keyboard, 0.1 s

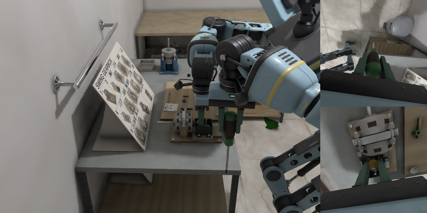R 126 650 993, 0 100 0, 7 0 100, 23. L 166 484 701, 1 100 0, -98 1 21, 31. Base. Camera 721, -2 51 86, 100 3 0

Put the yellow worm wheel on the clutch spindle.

R> f2 x6 L> x31
